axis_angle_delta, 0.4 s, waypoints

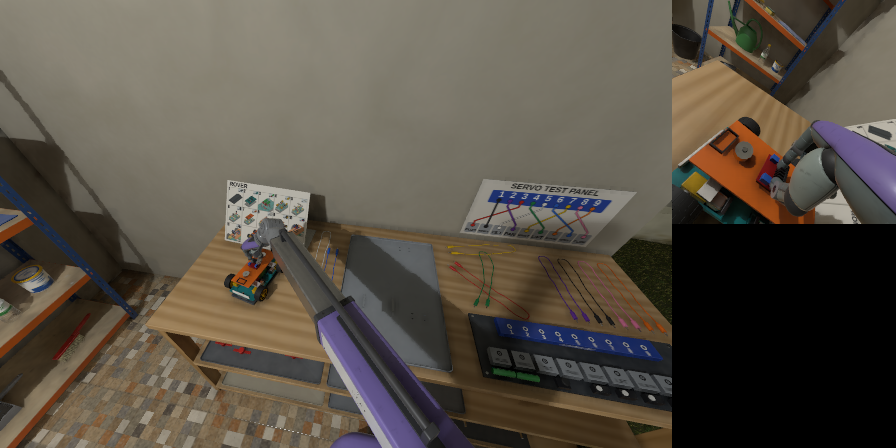R 633 617 921, 0 0 -100, 23 97 0, 0, tips 15 32 121, 17 58 121, 7 33 80, -8 30 72, -17 31 64. Base. Camera 40 187 1679, 75 13 -65, 17 -99 0

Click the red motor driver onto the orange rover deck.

position: 0.1 0.1 -0.5; rotation: 0.99 0.11 -0.01 0.3; thumb: 0.0 0.0 0.0; index: -0.1 0.2 0.1; middle: 0.0 0.0 -0.5; ring: 0.0 0.0 -0.5; little: 0.1 0.0 -0.3
base: 0.0 0.0 0.0
